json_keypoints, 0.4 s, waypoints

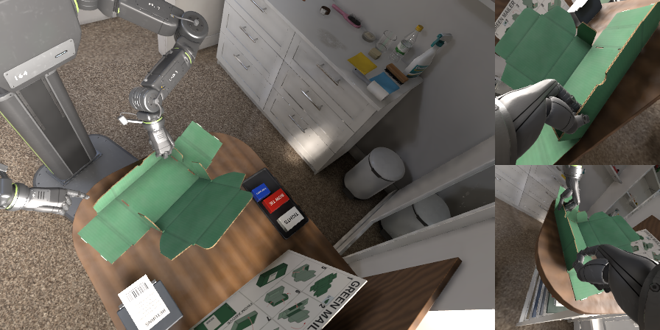R 371 -220 78, 7 8 -99, 68 73 11, 0, tips 28 65 79, 24 93 102, 5 34 53, -8 32 50, -19 31 46. L 439 67 49, -10 3 -99, -93 34 10, 0, tips 16 -27 104, 17 -37 104, 4 -35 100, -10 -38 103, -24 -40 92. Base. Camera 797 -266 888, -11 51 -86, 82 54 22
{"right": {"points": [362.8, -229.5, 197.2, 364.6, -227.4, 76.8, 378.1, -212.8, 78.9], "thumb": [27.9, 65.5, 79.4], "index": [24.0, 92.6, 102.4], "middle": [4.7, 33.8, 53.4], "ring": [-8.3, 31.5, 49.6], "little": [-18.7, 31.2, 46.3]}, "left": {"points": [450.3, 63.5, 168.5, 429.4, 70.8, 50.1, 448.1, 64.0, 48.1], "thumb": [16.4, -27.1, 103.5], "index": [17.4, -37.1, 103.7], "middle": [4.0, -34.8, 100.4], "ring": [-10.4, -38.4, 102.6], "little": [-23.6, -39.7, 92.2]}, "base": [0.0, 0.0, 0.000]}

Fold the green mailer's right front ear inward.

{"right": {"points": [400.6, -217.5, 158.9, 402.5, -215.7, 38.5, 416.1, -201.1, 40.6], "thumb": [27.8, 65.6, 79.6], "index": [25.0, 92.8, 102.0], "middle": [4.7, 33.9, 53.3], "ring": [-8.2, 31.9, 50.0], "little": [-18.5, 31.2, 46.2]}, "left": {"points": [450.2, 64.0, 160.9, 429.5, 70.8, 42.5, 448.1, 63.9, 40.5], "thumb": [17.4, -57.9, 88.4], "index": [15.2, -23.0, 96.1], "middle": [3.6, -34.9, 101.0], "little": [-23.5, -39.7, 92.2]}, "base": [0.1, -0.3, 0.000]}
